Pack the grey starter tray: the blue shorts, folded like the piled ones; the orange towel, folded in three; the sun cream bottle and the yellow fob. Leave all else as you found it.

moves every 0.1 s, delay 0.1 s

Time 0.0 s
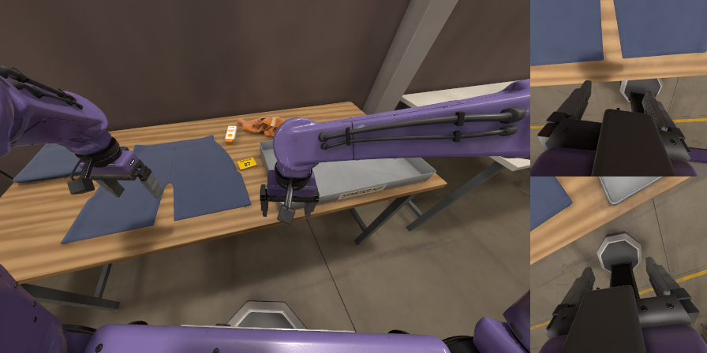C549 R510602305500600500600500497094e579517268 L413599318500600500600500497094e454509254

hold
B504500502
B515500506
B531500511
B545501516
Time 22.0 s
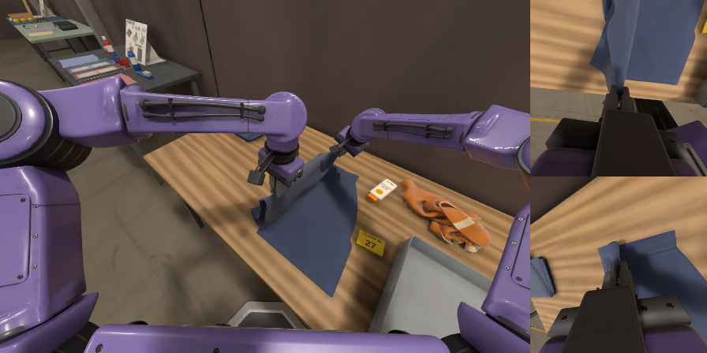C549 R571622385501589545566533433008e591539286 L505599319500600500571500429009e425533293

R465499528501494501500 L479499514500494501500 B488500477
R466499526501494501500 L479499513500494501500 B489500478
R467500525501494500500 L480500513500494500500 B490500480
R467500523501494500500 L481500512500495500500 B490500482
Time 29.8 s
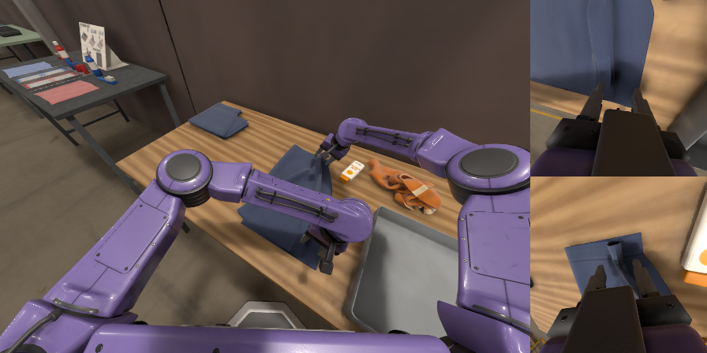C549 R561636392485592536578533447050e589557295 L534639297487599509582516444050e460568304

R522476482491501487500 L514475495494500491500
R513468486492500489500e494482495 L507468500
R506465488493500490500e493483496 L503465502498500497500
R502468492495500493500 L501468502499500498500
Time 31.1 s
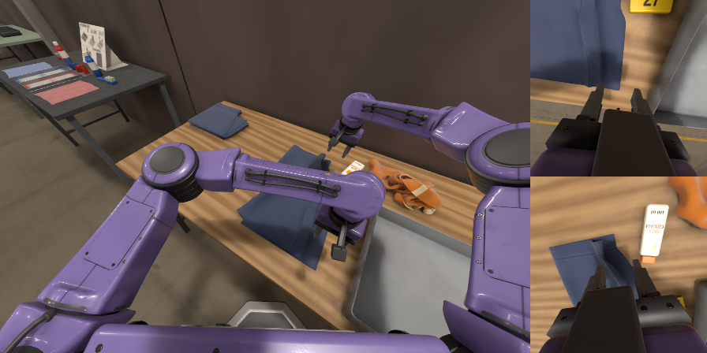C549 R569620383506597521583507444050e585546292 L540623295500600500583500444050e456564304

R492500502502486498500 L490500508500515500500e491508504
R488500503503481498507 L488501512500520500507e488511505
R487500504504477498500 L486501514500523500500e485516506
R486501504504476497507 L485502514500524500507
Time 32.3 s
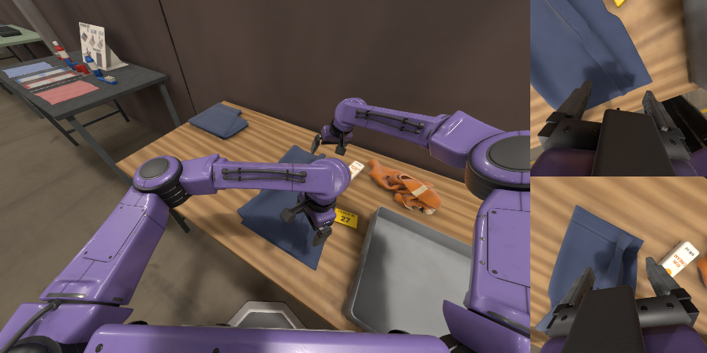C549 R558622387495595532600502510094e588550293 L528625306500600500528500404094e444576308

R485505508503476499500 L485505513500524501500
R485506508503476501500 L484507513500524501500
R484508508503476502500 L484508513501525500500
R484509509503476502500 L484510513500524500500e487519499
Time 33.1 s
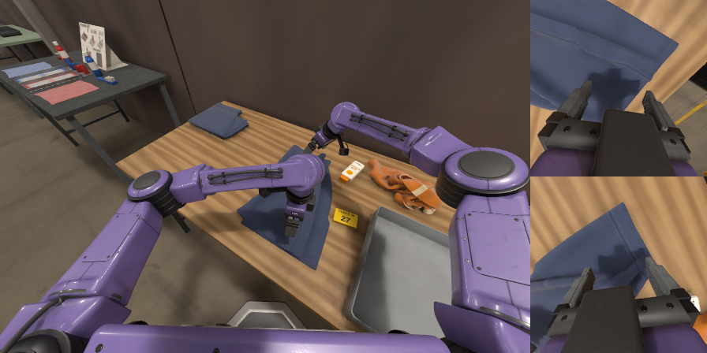C549 R548627392478592531581500558094e587562297 L518629314500600500476500403094e435587308

R486527508502479502500 L491526508501521500500e492527494
R487534507502482501500 L493531506500518500500e495528493
R491536505501488501500 L496533504500512500500e496528492
R494532504501493500500 L497530503500507500500e498522493
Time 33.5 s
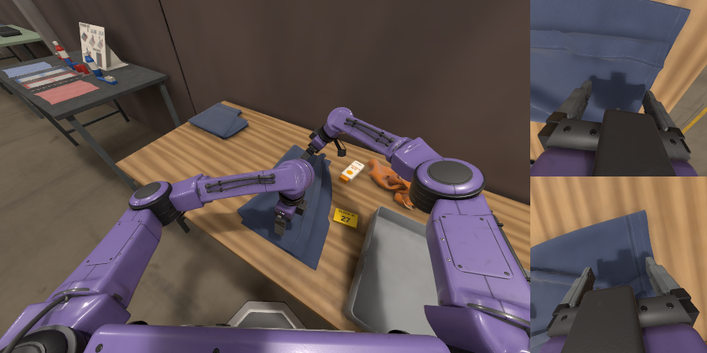C549 R543634395468591526563500578094e581571301 L515636318500600500451500413094e432595306

R497521502 L499520501e499515495
hold
R500503500
hold
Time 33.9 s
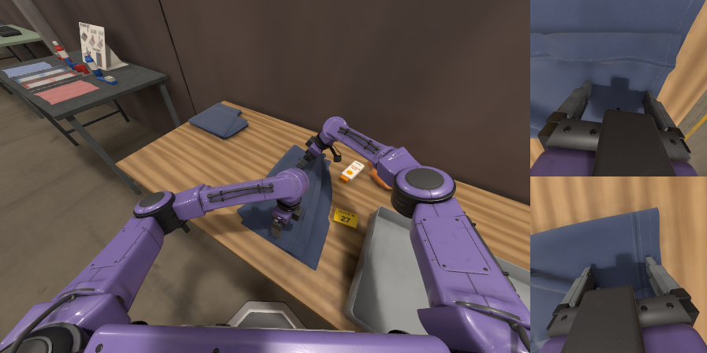C549 R541644396466591524556499583094e577577302 L514646318500600500444500417094e431601304

hold
hold
R504500497499499499500 L504500497
R508500494498498498500 L508500494
R515501490497497496500 L515500490
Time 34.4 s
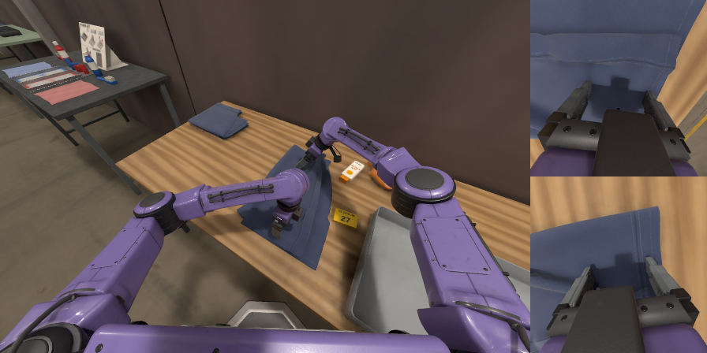C549 R542644396466591524556499583094e578577302 L514646318500600500444500417094e432601304

R519501487496496494500 L519500487
R522502485496496493500 L523500485e521500500
R523501485496495493500 L523500484e522501499
R523501485495493492500 L523500484
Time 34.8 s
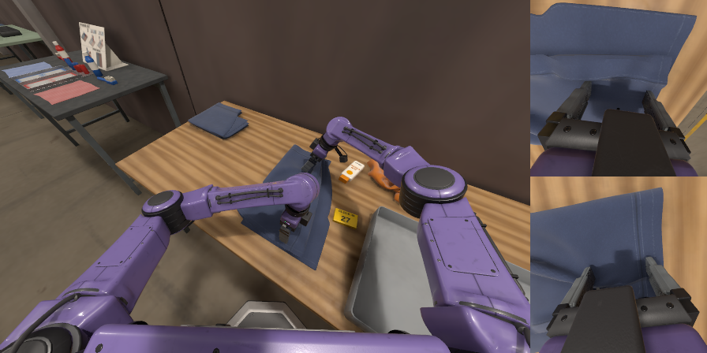C549 R547644392470593519553499585094e581576301 L519646315500600500444500417094e436600305

R522501485495490491500 L523500484
R522502485495488490500 L524500484
R522501486495488489500 L524500484
R523501485495487489500 L525499483498500497500e519506495
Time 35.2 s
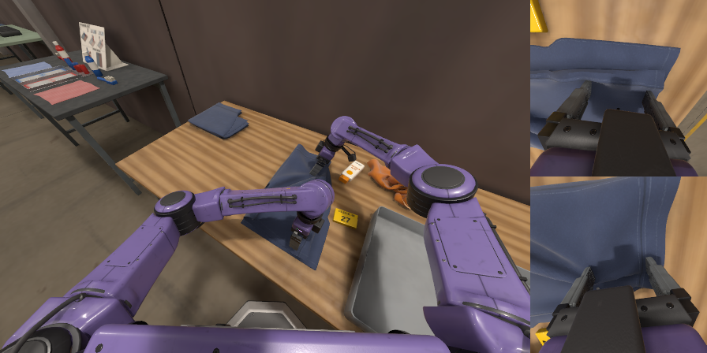C549 R555645387479597511543499590094e583574300 L528646309500600500444500417094e444600304

R524501485495487489500 L525499482496500493500e514511494
R525501484496486489500 L526499482493500490500e509517492
R525500484497487490500 L526498482492500488500
R524498484497489491500 L526498482492501488500
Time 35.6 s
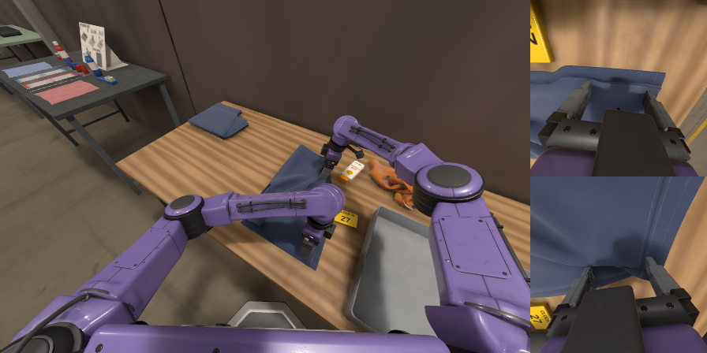C549 R563645382490599504528499596094e585572300 L536645303507600495444500417094e449602303

R522497485498491492500e516494492 L525496482493500489500
R519492487498494494500 L522493485493500490500
R514487489499497495500 L517489488494500490500
R509481492 L510484493495500492500e500504498
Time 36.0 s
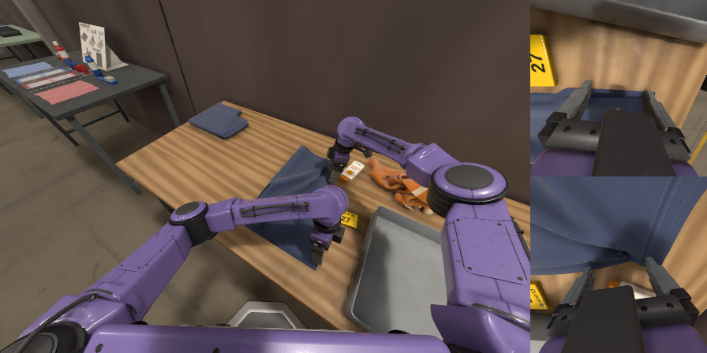C549 R570644377498600501518499598094e590570298 L544644298519597487444500417094e451606300

R504476494499501498500 L504480497e499499501
R499473496499502499500 L501478499498500497500e500494503
R498472496 L500477499e502491504
R497476497500502500500 L501480499e501491504
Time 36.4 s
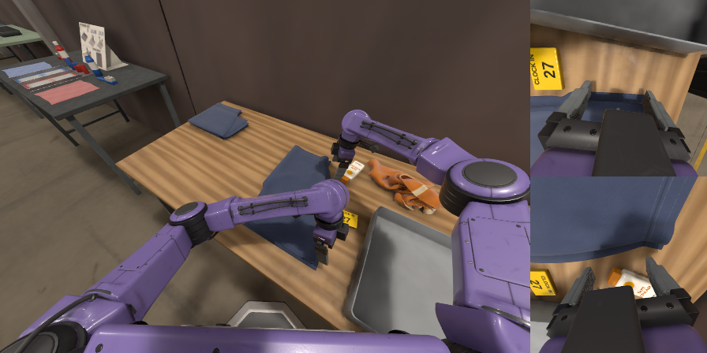C549 R571636375501600500519500598094e592566296 L546638296525595483444500417094e451606300

R498481498 L500484500
R498489498 L500491500
hold
hold
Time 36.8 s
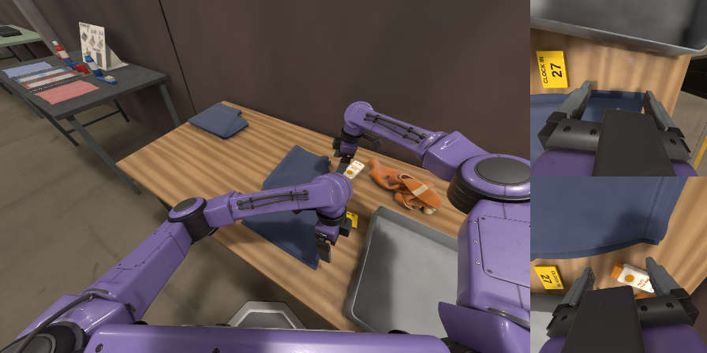C549 R571630375501600501521499598094e593562295 L546633296525595483444500417094e452603302

R500500500
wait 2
R498499498 L492498505500499500500
R495498496 L483497511501498502500
R491496493 L470494520502496503500e475493507
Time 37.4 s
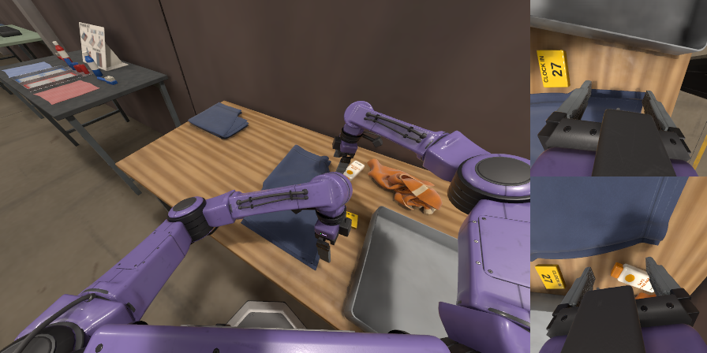C549 R570630374500600500521500598094e593562294 L545632297525595483444500417094e451603302

R487495491500500500496 L460492525502495505496e469490508
R483494489 L453491530503494505500e464489508
R480495488 L451491531503494506494e462487507
R478495488 L450492531503494506500e461488505
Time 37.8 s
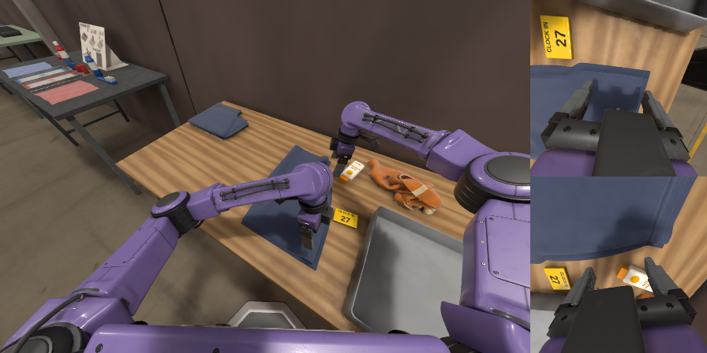C549 R566629371501600501521499598090e594560293 L533630305522597487449500414088e442601304

R477495487500501500497 L450492531503494506500e464485504
R475496486 L450493531503494506500e463486502
R473497485 L450494531503494506497e464487500
R471497485 L450495531503493506500e465488498
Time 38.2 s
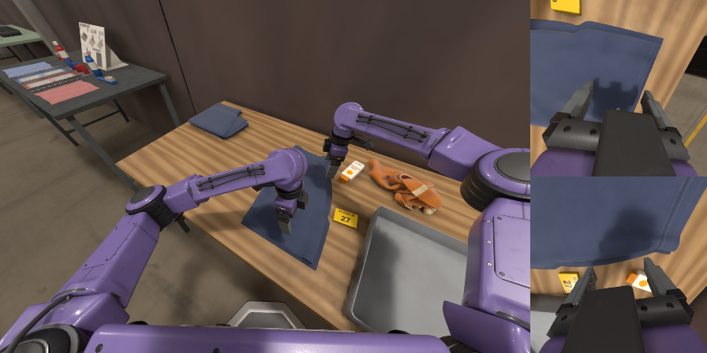C549 R560627368501600501521499598087e594557292 L518628314517598491454500411088e429597306

R470498485499500500496 L449497531502493506500e467490496
R468499484 L449498532502494506500e467492494
R467500484 L449499531501495505495e470494493
R464500484 L450500531501495504500e469496491
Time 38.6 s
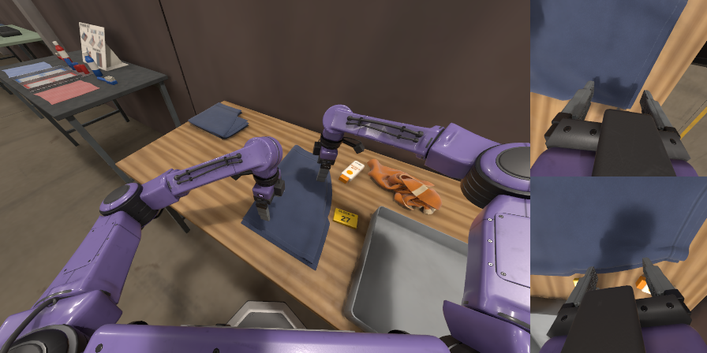C549 R549627362501600500521500598083e593555293 L500627326511599496462500408080e418593304

R461500484500499501495 L450500530501495504500e470496490
R457500483 L450500530501494504500e473497490
R454500483 L450500530501495504496e475496490
R451500483500500500500 L450500530501495503500e476498489
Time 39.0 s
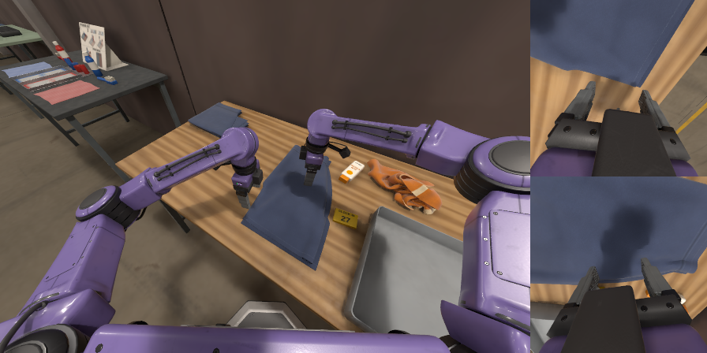C549 R536627357500600500521500598078e589553294 L483626336507600497467500405076e408592301

R448500483500500500495 L450500529501495503497e478498489
R446500483 L451500529501495503500e481498490
R445500483 L451500528501495503500e483497491
R445500484 L453500527501495503500e486498492
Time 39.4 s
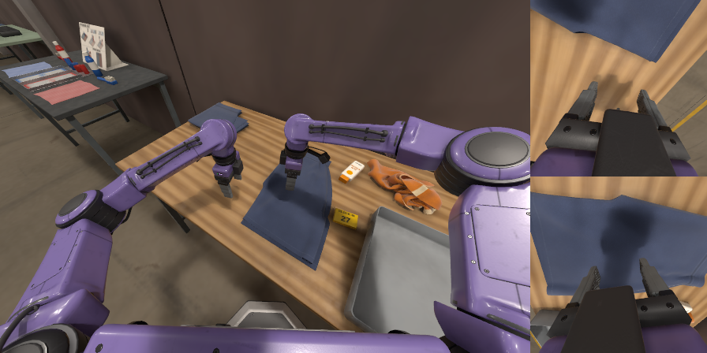C549 R519627351501600500521500598073e580551297 L467627346504600498473499404073e401592298

R446500484500500500497 L456500526501495503497e488498493
R454500486 L463500521501496503500e491500494
R464501489 L471500517
R478500494 L483499510
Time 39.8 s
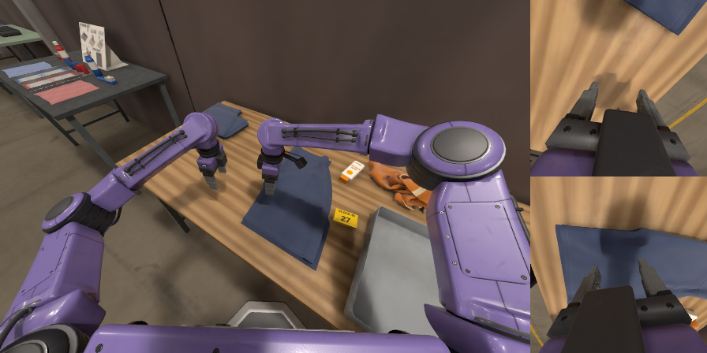C549 R502627346501600500521500598070e568550299 L453627354501600499478499402070e397591295

L492499505501499501500
R497500498500500501500
L500500500
hold
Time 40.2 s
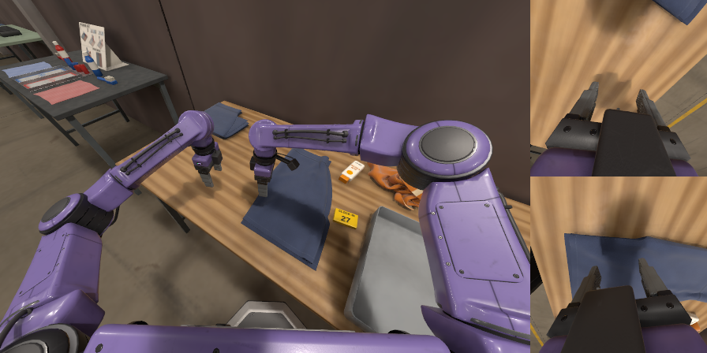C549 R498627345501600500521500598070e564550299 L450626356500600500479500402070e395591295

hold
B500500496
B500500484
B500500466
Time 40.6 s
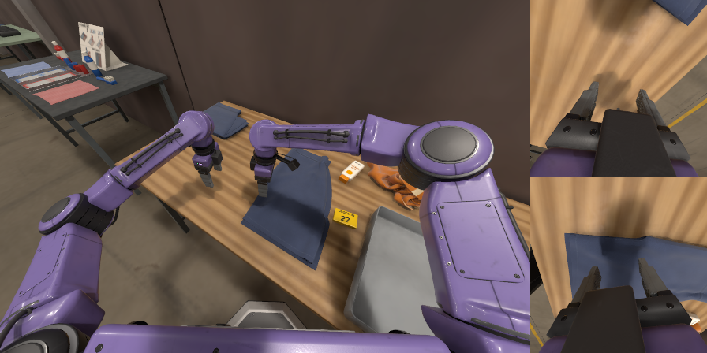C549 R498627345500600500521500598070e564550300 L450627356500600500479500402070e395591295

R502500500 L503499500 B500500449
R503500501 B500500437
R503500500 B500500429
L501500500500501500500 B500500426
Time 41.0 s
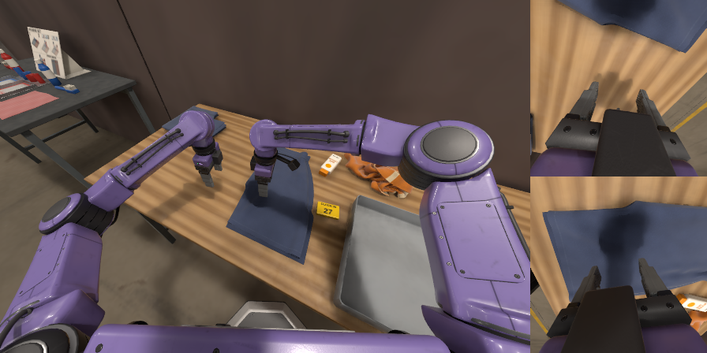C549 R498627345500600500521500598070e562550301 L450626356500600500479500402070e394591292

B500500429
B500500438
B500500451
R499499500 B500500468
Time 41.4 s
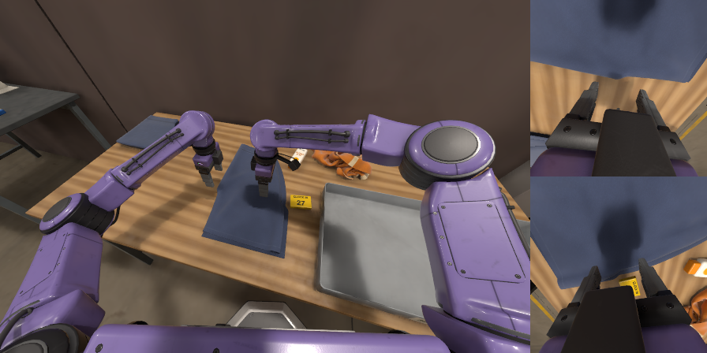C549 R498627345500600500521500598070e563550300 L450627356500600500478500402070e394591293

R498499500 L498500499 B500500485
R497499500 L497500499500499500500
hold
hold
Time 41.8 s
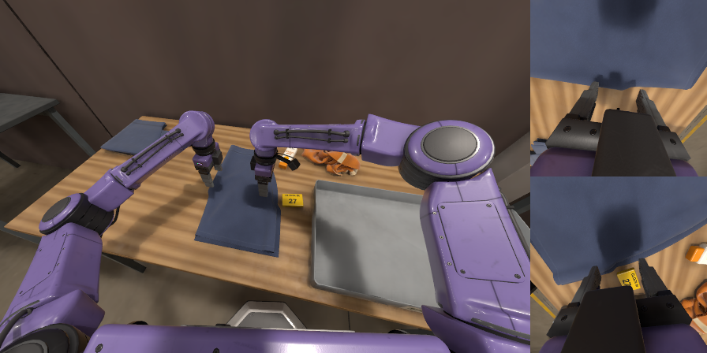C549 R498627345500600500521500598070e565550299 L450627356500600500478500402070e396591295

hold
hold
R499505501 L500505500
R498510502 L500511501
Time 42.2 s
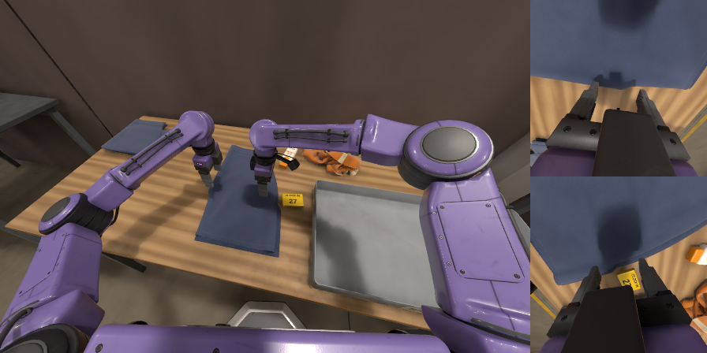C549 R498627345500600500521500598070e564549299 L450627356500600500479500402070e395591295

R497519503 L501520502
R497525504500500501500 L502526503
R497530504 L502530502e504517498
R498531503 L501531502e504518497
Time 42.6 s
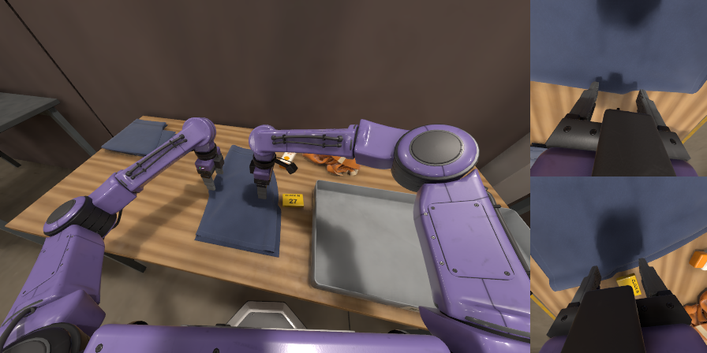C549 R497633346500600500521500598070e563552300 L450633356500600500479500402070e396593295

R499531502 L501531501500501500500e504519496
R499530501 L500530500e503516496
R500527500 L500526500e502513496
R500521500 L500520500e501510497
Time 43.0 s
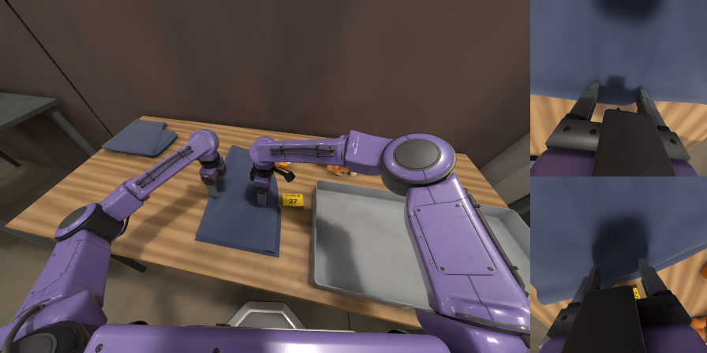C549 R496643347500600500521500598070e561557302 L451643357500600500478500402070e397599294

R500512500 L500512500
hold
hold
hold
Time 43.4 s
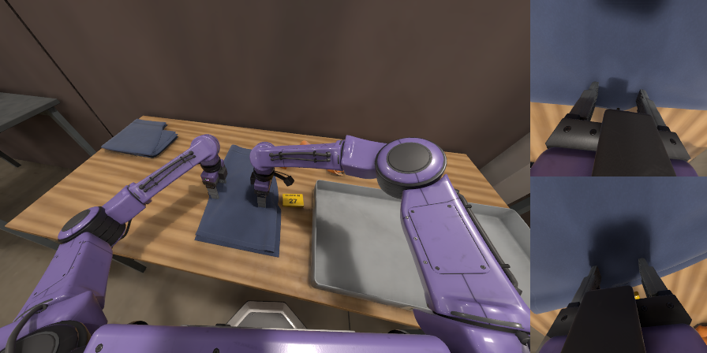C549 R496647347500600500521500598070e561560303 L451647357500600500478500402070e397601293

R500501500
R500501500500500500492 L500501500500500500492
L500502500
hold
hold
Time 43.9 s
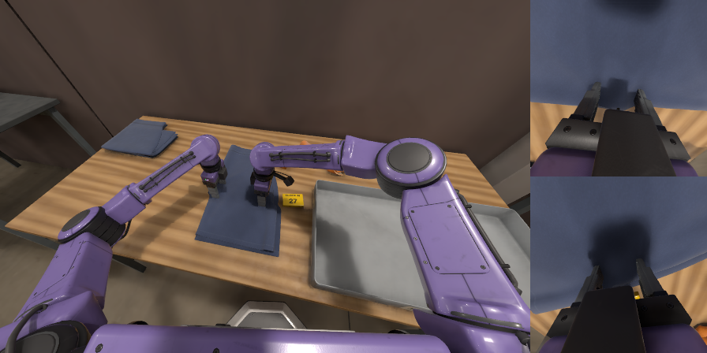C549 R496647347500600500521500598062e560560303 L451647357500600500478500402062e397601293

hold
hold
R500501500
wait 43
R500501500500500500490 L500502500500500500490
hold
hold
hold
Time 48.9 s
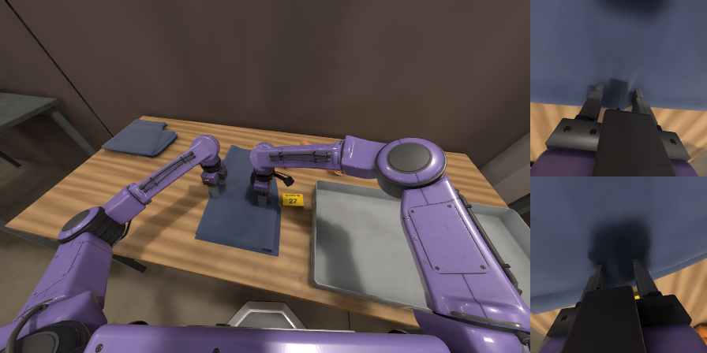C549 R496647347500600500521500598052e560560303 L451647357500600500478500402052e397601293

R500501501500500500493 L499502500499500500492
hold
hold
hold
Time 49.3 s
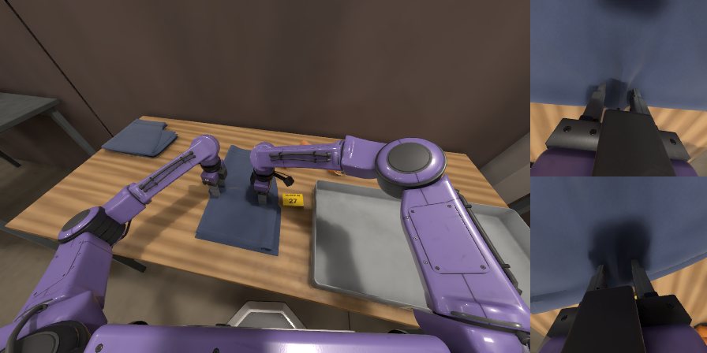C549 R496647347500600500521500598045e560560303 L451647357500600500478500402045e397601293

R500501500500500500490 L500502500500500501492
hold
R500501500500500500493 L500502500500500501490
hold
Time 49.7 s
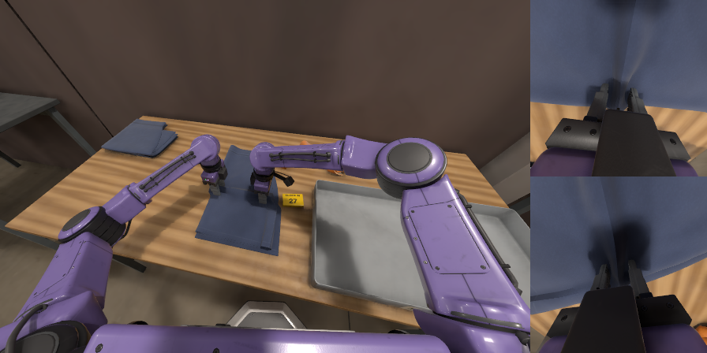C549 R496647347499600500521500598028e561560303 L451647357500600500478500402027e397601293

R500501501500500500491 L500502499500500500493
hold
R500501501500500500492 L500502500500500500490
hold
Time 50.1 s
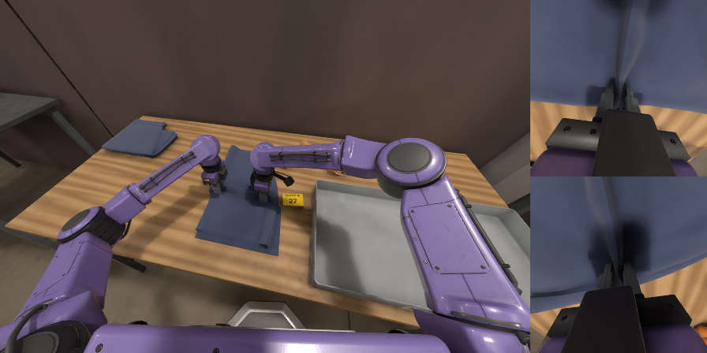C549 R496647347499600500521500598012e561560303 L451647357499600500478500402011e397601293

R500501500500500500494 L499502500499500500494
R500501500500500500494 L499502500499500500494
hold
hold
